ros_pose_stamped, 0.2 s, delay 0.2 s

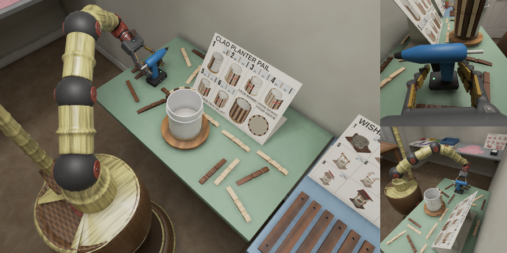R 588 301 84, 8 -86 -50, -100 -9 -1, 80. Base. Camera 23 -472 1001, 40 38 -83, 69 -72 0
pose: {position: {x: 0.5884, y: 0.3013, z: 0.0836}, orientation: {x: 0.638, y: -0.584, z: 0.373, w: 0.337}}
gripper: {position: 0.0796}
base: {forward: 0.0000, left: 0.0000, turn_left: 0.000}

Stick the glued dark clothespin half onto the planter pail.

pose: {position: {x: 0.5796, y: 0.3557, z: 0.1123}, orientation: {x: 0.639, y: -0.586, z: 0.369, w: 0.336}}
